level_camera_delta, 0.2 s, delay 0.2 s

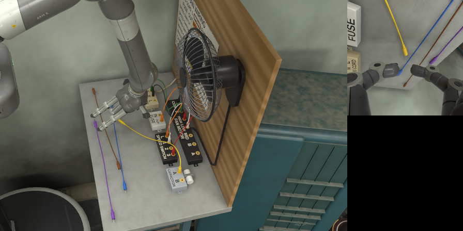R -112 1128 1062, -26 93 25, -82 -7 -57, 19, tips 0 -22 157, 30 124 157, 0 20 160, -30 123 159. Base. Camera 1211, 5 73 68, 100 -7 0

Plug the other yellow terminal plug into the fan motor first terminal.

R491538512502466504501t500500500i500500500m500500500r500503498 B500500500
